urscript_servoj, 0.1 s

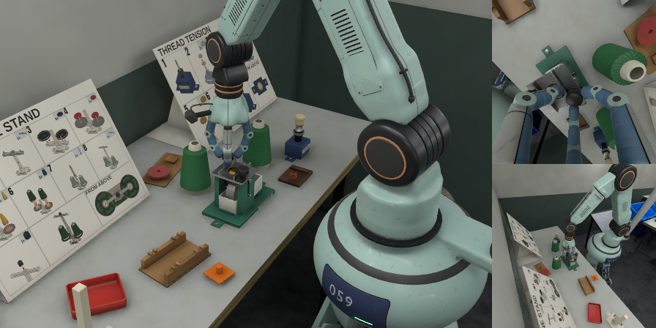R joints 89 24 123 14 34 36, -14 -407 128, 0 1 -100, -73 -69 0, 31, tips 0 -27 148, 19 10 147, -20 11 147. Torso joints 277. Base. Camera 806 410 808, -63 -58 -52, -69 72 3
servoj([1.5608, 0.4201, 2.1396, 0.2408, 0.6018, 0.6254])
rq_move(199)
set_thumb([0.000, -0.027, 0.148])
set_index([0.019, 0.010, 0.147])
set_middle([-0.020, 0.011, 0.147])
set_torso([0.277])
set_base([0.000, 0.000, 0.0000])

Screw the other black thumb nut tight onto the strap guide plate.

servoj([1.5609, 0.4263, 2.1335, 0.2429, 0.6025, 0.7542])
rq_move(226)
set_thumb([0.000, -0.018, 0.147])
set_index([0.018, 0.010, 0.147])
set_middle([-0.019, 0.012, 0.147])
set_base([0.000, 0.000, 0.0004])
